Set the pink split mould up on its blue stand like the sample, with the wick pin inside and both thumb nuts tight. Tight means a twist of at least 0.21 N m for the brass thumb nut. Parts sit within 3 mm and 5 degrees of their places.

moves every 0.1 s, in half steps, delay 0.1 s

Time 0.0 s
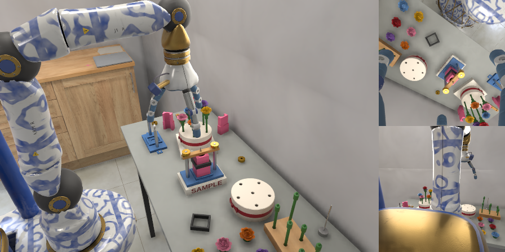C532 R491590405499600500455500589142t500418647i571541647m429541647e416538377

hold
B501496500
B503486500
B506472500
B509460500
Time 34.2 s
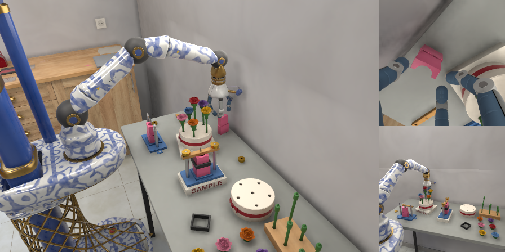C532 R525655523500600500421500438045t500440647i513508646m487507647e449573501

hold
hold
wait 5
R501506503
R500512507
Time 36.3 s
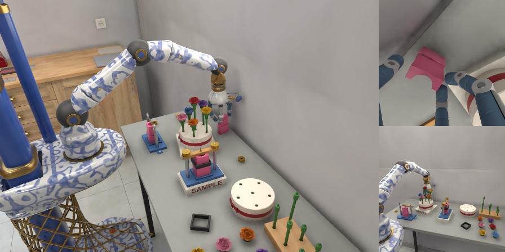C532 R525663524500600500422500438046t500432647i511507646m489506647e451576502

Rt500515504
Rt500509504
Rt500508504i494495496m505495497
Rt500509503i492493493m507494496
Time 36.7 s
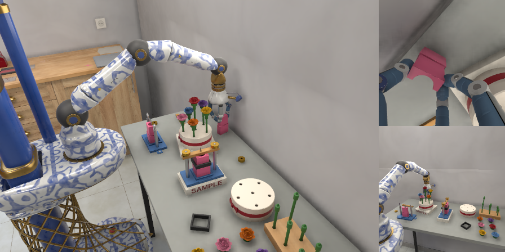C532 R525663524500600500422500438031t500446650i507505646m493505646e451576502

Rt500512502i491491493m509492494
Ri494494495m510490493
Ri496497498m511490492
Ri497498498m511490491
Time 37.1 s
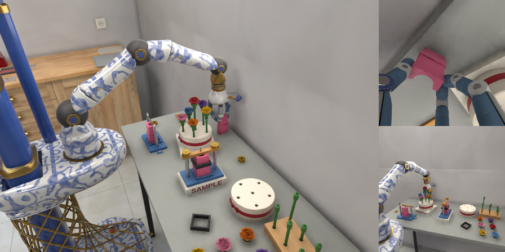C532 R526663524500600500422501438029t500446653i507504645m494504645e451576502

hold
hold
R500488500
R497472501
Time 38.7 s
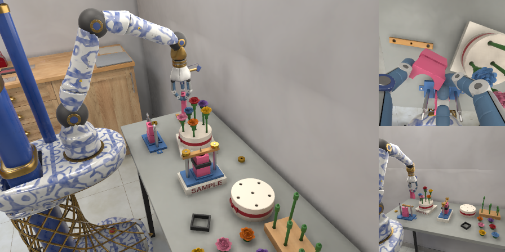C532 R480636528500600501506501400030t500447653i508505646m496505645e412543489

R409516430499464502500
R417526425500468500500
R432534434501474503500
R448542446501482503500
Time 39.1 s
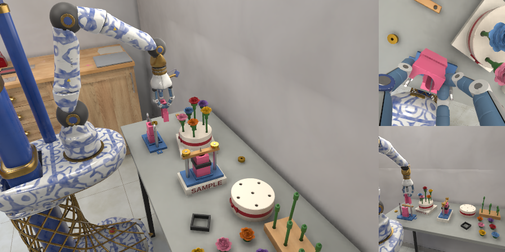C532 R463640515501600502529502404030t500447653i508505646m496505645e399539482

R470554468499490502500
R486560485499496502500
R496552495
R501536498
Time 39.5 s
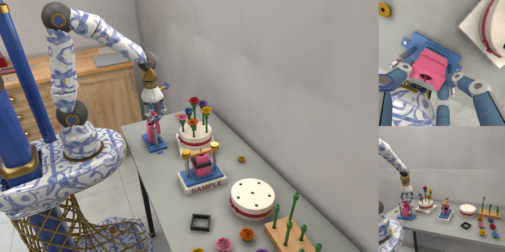C532 R456650508499600502538502407030t500447653i508505646m496505645e397539481

R500518500
R500506500
hold
hold
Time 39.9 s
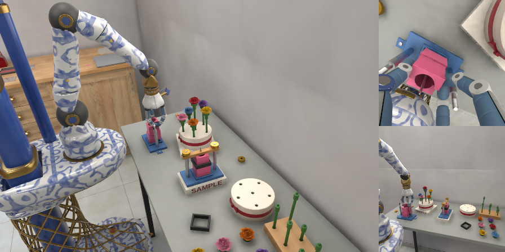C532 R456656507499600502538502407030t500447653i508505646m496505645e400539482

hold
R501502498503500502500
R499504497507502504500
R499506497503504507500
R498508499499502509500
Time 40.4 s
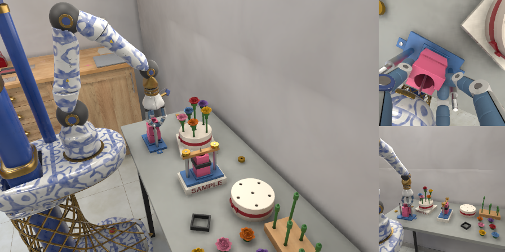C532 R456656507497600504537505407030t500447653i508505646m496505645e401539482

R497510501
R498510499
R498510499
R500512500
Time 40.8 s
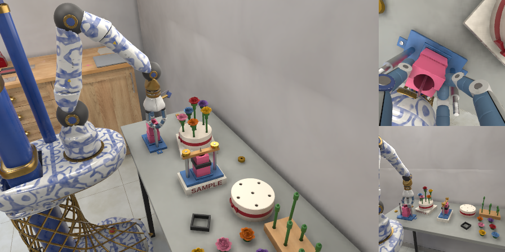C532 R455658507494600504536506407030t500447653i508505646m496505645e404540483

R500512500
R500510500
R500508500
R500498500
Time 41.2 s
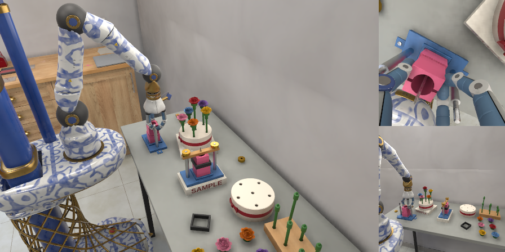C532 R455660507494600504536506407030t500447653i508505646m496504644e406540483

hold
Ri495497498m500496500
Rm500494499
Rm500491499
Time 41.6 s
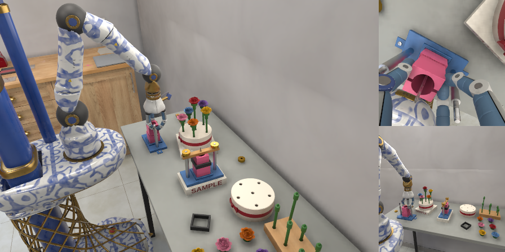C532 R455660507494600504536506407030t500447653i508506646m495505645e405540483

Rm502488497
Rt500483497i507503500m492501500
Rt500477496m493503500
Rt500480496i507503500
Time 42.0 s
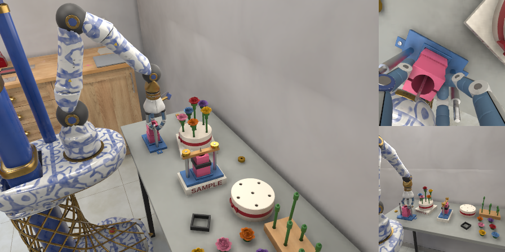C532 R455660507494600504536506407037t500440652i510506646m492504645e405540483

R500500500t500487495i508504501m495505500
Rt500500497i509505501m494505500
Rt500505499i509505501m492505501
Rt500510500i509505501m490505502
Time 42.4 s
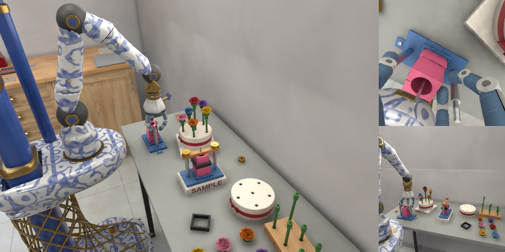C532 R455660507494600504536506407061t500426647i520511647m485510646e405540483

Rt500511500i510506501m489505502
Rt500509499i510506500m489505501
Rt500506499i510506500m489505501
Ri510506500m489506501
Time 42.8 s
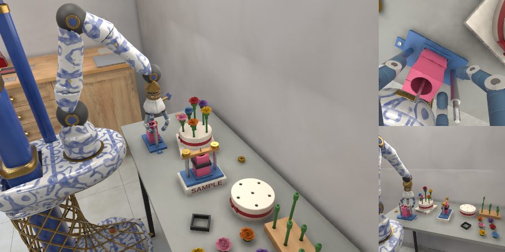C532 R455660507494600504536506407070t500438647i531518648m473516648e405540483

Rt500501500i511506500m489506500
Ri510506499m490506499
R500494500t500510500i505503498m492505498
R500482500i502501499
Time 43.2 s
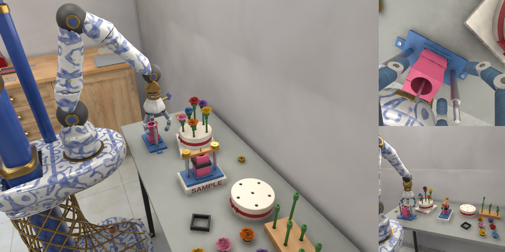C532 R455660507494600504536506407085t500440646i541524648m462522648e405540483

R500464500
R500444500
R501434494
R503436483498502499500
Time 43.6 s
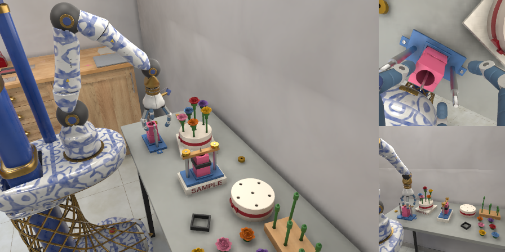C532 R455651507494600504536506407084t500450646i543525647m457525646e398539481

R506448462497506501500
R511460434497510501500
R516470410498512499500
R521476394498512499500
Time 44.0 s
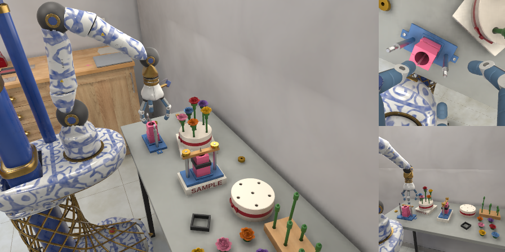C532 R457641497495600503531505405084t500450646i543525647m457525646e391538477

R525480387497510501500
R529484385496510500500
R532488387497510498500
R532490387497510498500
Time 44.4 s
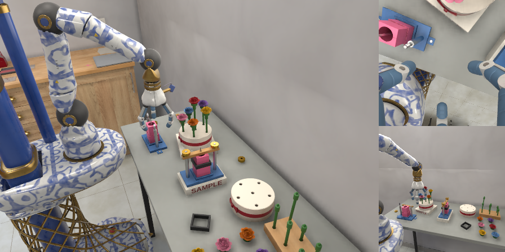C532 R462637476495600503525504403084t500450646i543525647m457525646e392538476

R535494386496510500500
R535498386496510500500
R537504387498508499500
R537512387497506498500
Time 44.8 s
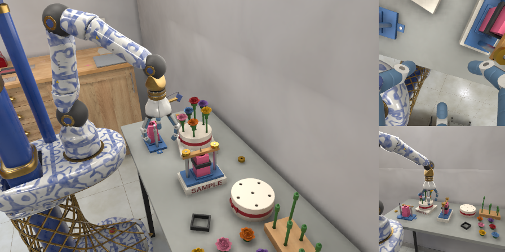C532 R470635450496600502517503401084t500450646i543525647m457525646e404540472

R539522388497504498500
R541532392497504498500
R545542397497506498500
R549550401497508498500
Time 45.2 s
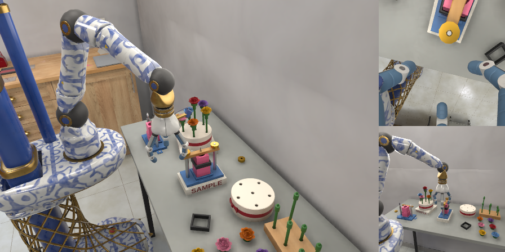C532 R477639430497600502514502401084t500450646i543525647m457525646e416544468

R552558408498514496500
R557564413498520496500
R558566418498522496500
R560570426497526498500
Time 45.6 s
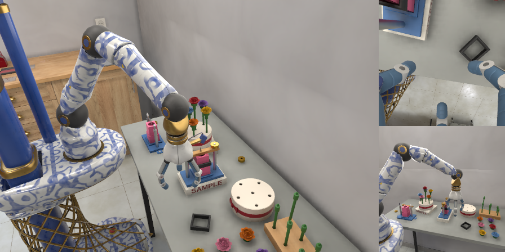C532 R488650410498600501504501400084t500450646i543525647m457525646e433555458

R556572438495526497500
R544572454496520495500
R528564472498512496500
R513550489499506497500
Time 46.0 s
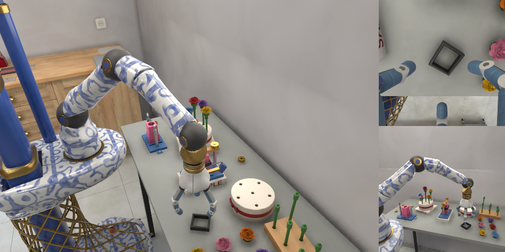C532 R498665396499600500487500401084t500450646i543525647m457525646e446570449

R505536499
R502518501
hold
hold
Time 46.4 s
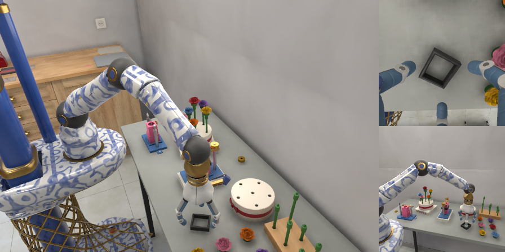C532 R500673395499600500485500401084t500450646i543525647m457525646e448574446

hold
hold
R501504503
R502508504
R502510504
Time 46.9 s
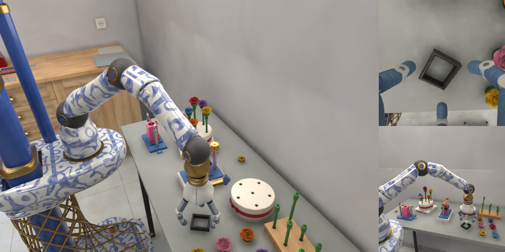C532 R500673395500600500485500401084t500450646i543525647m457525646e448574447

R502510504
R501510503
R502510501
R500512500
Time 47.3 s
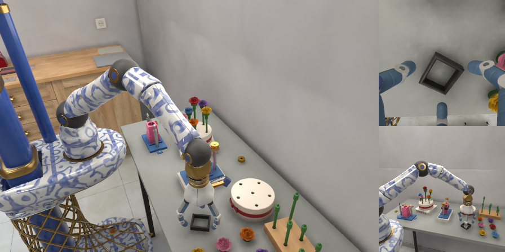C532 R501676396500600500485500401084t500450646i543525647m457525646e449576447

R500512500
R500512500
R500510500
R500510500
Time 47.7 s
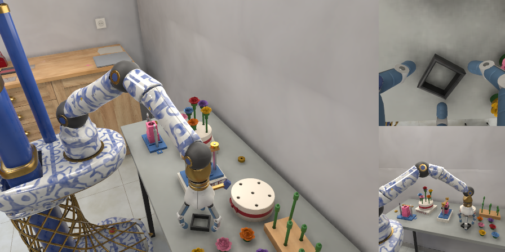C532 R501678396500600500485500401084t500450646i543525647m457525646e450577446

R500510500
R500508500
hold
hold
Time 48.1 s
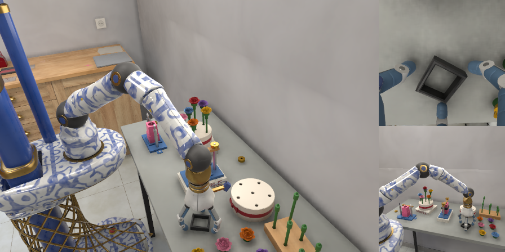C532 R501680396500600500485500401084t500450646i543525647m457525646e450578446

hold
Rt500505500i496498500m504497500
Rt500511500i491495500m509494500
Rt500512500i490494500m510494500
Rt500512500i490494500m510494500
Rt500507500i496498500m504498500
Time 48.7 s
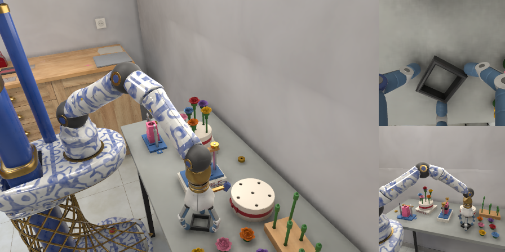C532 R501680396500600500485500401065t500461647i536520647m464520647e450578446

Rt500501499i495498499m505498499
Rt500506497i487494496m513494496
Rt500512496i480489493m520490493
R500494500i480490494m520490494
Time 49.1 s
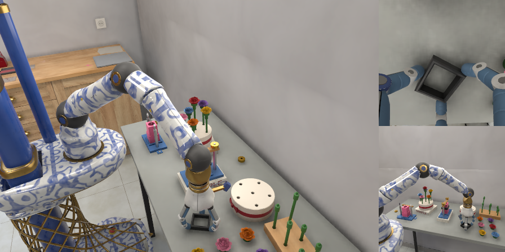C532 R501680396500600500485500401062t500463646i535519647m465519646e450578446

R500480500i480491494m520491494
R493464508497498501500
R481448521496494502500
R466438538496488502500
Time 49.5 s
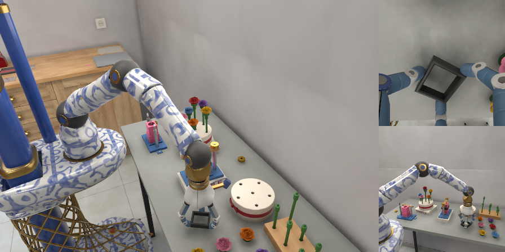C532 R500676396500600499485499401060t500465646i535518646m466518646e449575447

R451432555495482504500i480492494
R440434569495478504500
R433438577495476504500
R432444579494474506500
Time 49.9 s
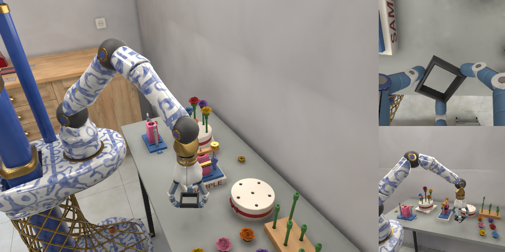C532 R491663407499600495497495400060t500465646i535518646m466518646e439560458

R434448584496472507500
R436452588498466508500
R437456591498460508500
R441460595497456510500
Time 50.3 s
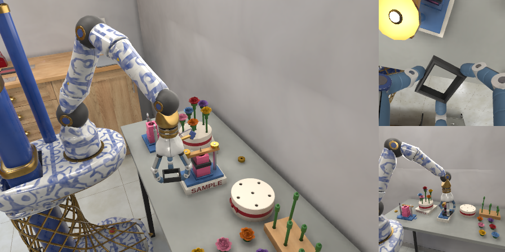C532 R475650426497599490522491403060t500465646i535518646m465518646e417544471

R447464601498450511500i479493494m520492494
R452470604499446513500
R459476608499442513500
R468480613499438513500
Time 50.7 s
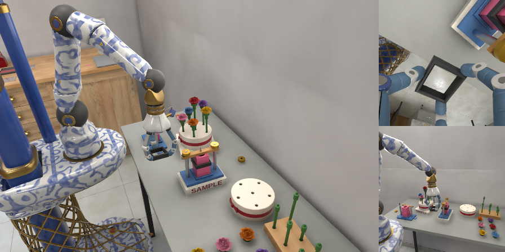C532 R465644444495599487551491415060t500465645i535519646m465518646e402539474

R473484616499436513500
R479488618501434514500
R481490619501432517500m521493494
R482492620501432517500
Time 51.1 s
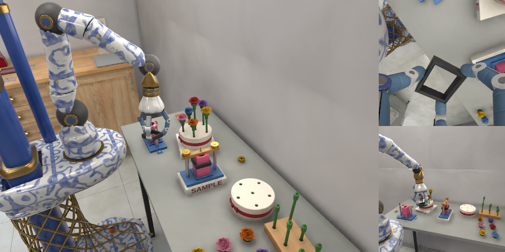C532 R459640471493598482588497452059t500465645i535519646m465518646e392538477

R482494620501432517500
R482496620501432517500
R482500620501434517500
R485504612501438517500
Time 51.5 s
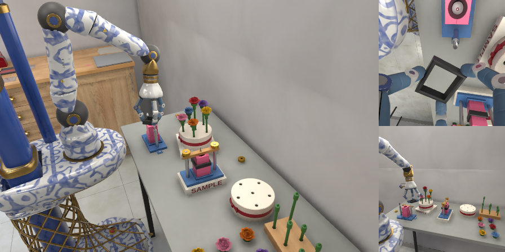C532 R455639495492597478600508499059t500465645i535519646m466518646e396538481

R488512595501446517500
R490524571501460514500
R493540543499476509500
R498546520500488504500
